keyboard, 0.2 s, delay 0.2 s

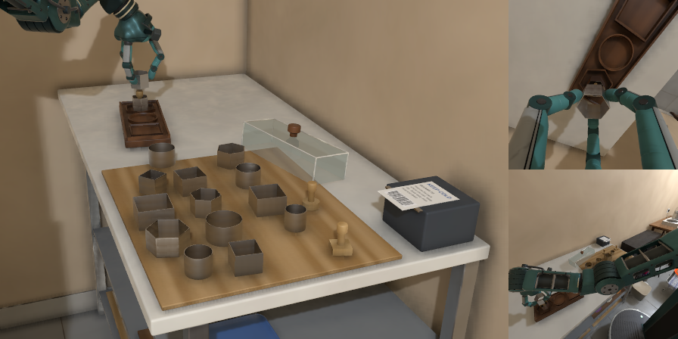R -282 428 1544, 3 100 6, -97 5 -25, 40, tips 0 -28 152, 25 14 152, -24 14 153. Camera 541, 1 40 91, 100 -2 0

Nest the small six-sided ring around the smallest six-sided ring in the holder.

> a2 f16 x14 middle -1 -1 0
